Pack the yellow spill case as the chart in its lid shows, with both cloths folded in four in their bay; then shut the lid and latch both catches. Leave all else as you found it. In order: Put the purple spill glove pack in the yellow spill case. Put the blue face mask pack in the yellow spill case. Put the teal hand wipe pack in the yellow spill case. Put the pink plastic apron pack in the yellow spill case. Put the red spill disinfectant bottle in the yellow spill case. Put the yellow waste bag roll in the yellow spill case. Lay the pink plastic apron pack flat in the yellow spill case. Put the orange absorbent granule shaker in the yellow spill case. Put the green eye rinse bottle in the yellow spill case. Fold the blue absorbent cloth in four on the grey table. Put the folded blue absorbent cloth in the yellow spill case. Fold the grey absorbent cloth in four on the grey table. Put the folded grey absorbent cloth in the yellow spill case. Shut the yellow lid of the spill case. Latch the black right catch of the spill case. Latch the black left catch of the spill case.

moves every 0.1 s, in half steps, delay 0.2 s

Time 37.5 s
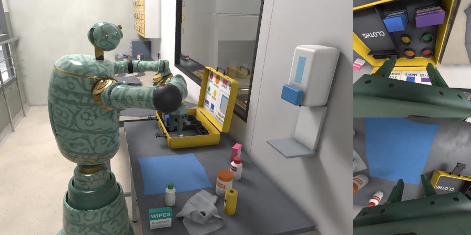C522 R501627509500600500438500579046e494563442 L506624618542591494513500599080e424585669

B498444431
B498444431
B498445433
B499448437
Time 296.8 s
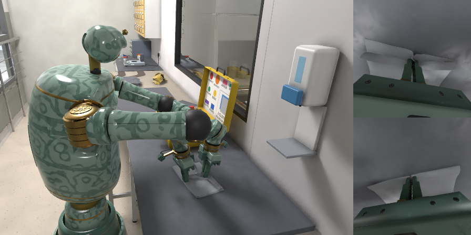C522 R513666478515599507459500591005e514573413 L534665487485599493541500409006e490604540

R497480501 L499484502
R497474501 L499476502500498500500
R498472499 L500472500
R500470500 L500472500e507478505
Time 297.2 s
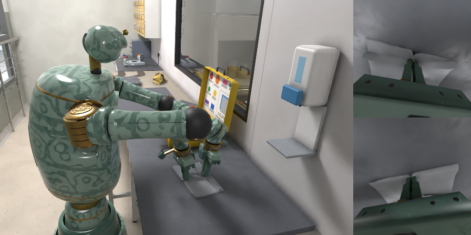C522 R513664478514599507459500591003e514571413 L534663487485599494541500409005e490603540

R500470500 L500472500
R499468502498498499500 L500468500
R497466501 L500466500
R498462499 L500464500
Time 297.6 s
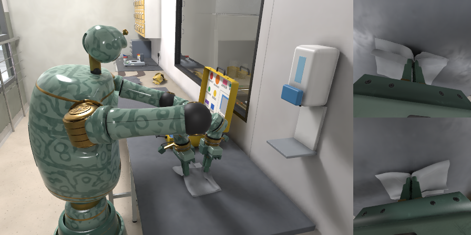C522 R513657478514599507459500591003e514567412 L534657487485599494542500409005e491599542

R500460500 L500462500500498500500
R499458502 L500456500
R499456502 L500456500
R499456502 L502456501
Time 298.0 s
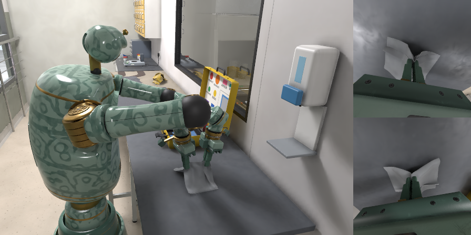C522 R513649478514599506458500591003e512561411 L534650487485599494542500409005e492595543

R499456502499502502500 L501456503
R500458504 L500456504500502500500
R502460512500502500500 L501460509500504500500
R501464518501504498500 L503464514499504502500
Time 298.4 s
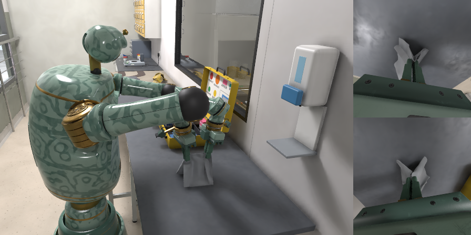C522 R513640478514599506458500591003e511555409 L535640487486599494542500409005e493589544

R503466525501506498500 L505466519499504502500
R503472529500506500500 L504472526502506501500
R503474534500508500500 L505474530502508501500
R502474536501508498500 L505474530499508502500
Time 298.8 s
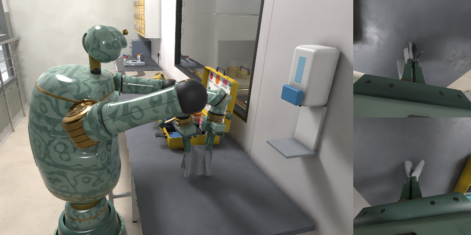C522 R514632482515599506461500592003e510551411 L535632490485599494540500408005e494584546

R502476536501508498500 L505474530499508502500
R503476538501508498500 L505474530499508502500
R503476538501508498500 L505474530500508500500
R502476536501508498500 L505476530500510500500
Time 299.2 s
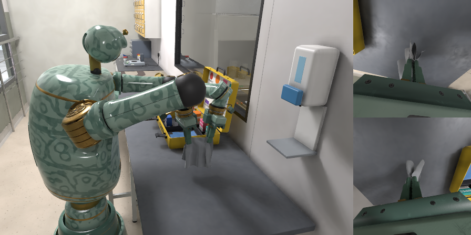C522 R514626490515599505466501594003e509549418 L536626497484598495534501406005e493581549

R502474536501510498500 L505476530499510502500
R504474536501510498500 L507474531501508503500
R503476538501508498500 L507474531501508503500
R503476538501508498500 L504476532499508502500
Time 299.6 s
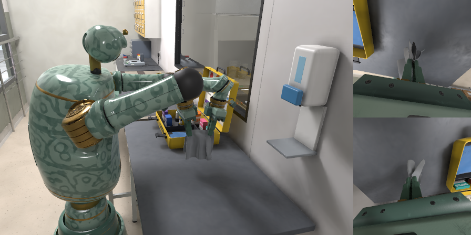C522 R515621498517599504473501596003e508546426 L538621503483598495527500404005e493578552

R502476536501508498500 L505476530500508500500
R502478531501508498500 L504478528500508500500
R502480527503506499500 L503480523500506500500
R502486520502504501500 L504484517500504500500
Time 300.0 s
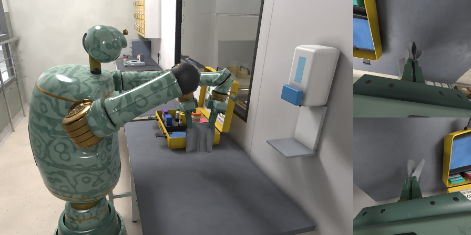C522 R516616506518598503479501598003e506545434 L539616510481598496521500402005e492575555

R502490512500504500500 L501490509
hold
R497498501
hold
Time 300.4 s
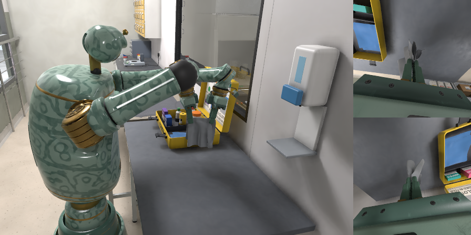C522 R517613511518598503483500599003e504544438 L540613514481598497518500402005e492573556

hold
hold
hold
hold
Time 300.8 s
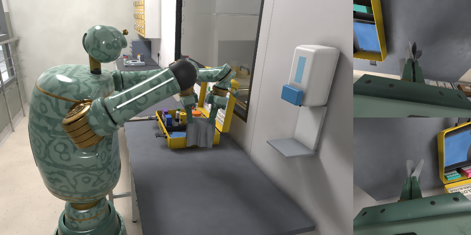C522 R517613511518598503483500599003e504544438 L540613514481598497518500402005e492573556

hold
R498502499 L500502500
R498508499 L500508500
R498516499 L498516499
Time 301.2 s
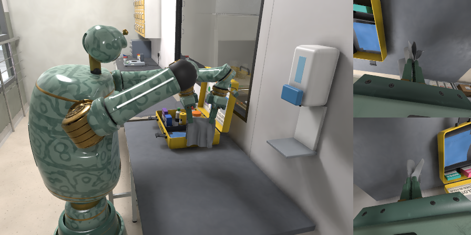C522 R517613511518598503483500599003e504544438 L540613514481598497518500402005e492573556

R499524497 L498524499500502500500
R501530498 L499530497
R501534498 L499534497
R499536497 L499534497
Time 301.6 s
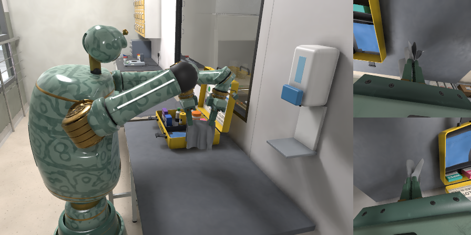C522 R517616511518598503483500599003e505546438 L540616514481598497518500402005e492575557

R499536497501500498500 L498534499
R499532497 L499530497
R499526497 L499526497
R498518499 L498518499
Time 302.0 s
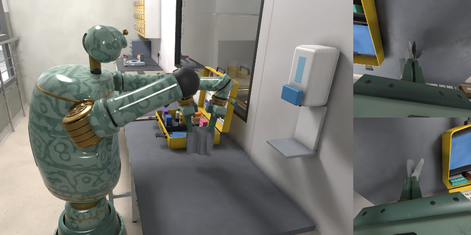C522 R517624510519598503483500599003e507550439 L540624513481598497517500402005e492581557

R498512499 L498512499
hold
hold
hold
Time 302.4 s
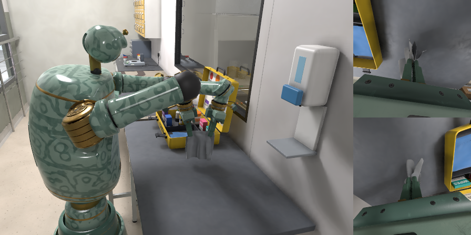C522 R517629510519598503483500599003e507552439 L540628513481598497517500402005e492584557

hold
hold
hold
hold
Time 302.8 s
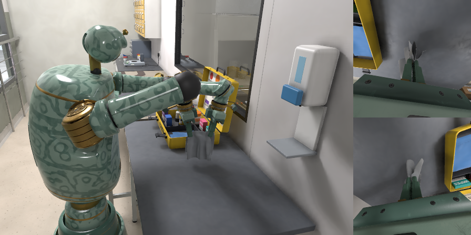C522 R517629510519598503483500599003e507552439 L540629513481598497517500402005e492584557

hold
B500503501
B499513506
B498526512
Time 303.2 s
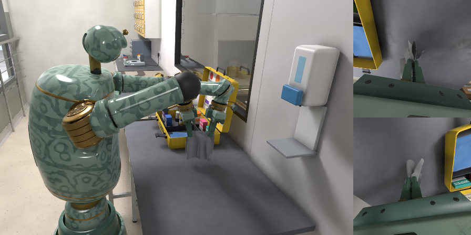C522 R517629510519598503483500599003e507552439 L540629513481598497517500402005e492584557

B497537517
B497544520
B497547520
B497545519
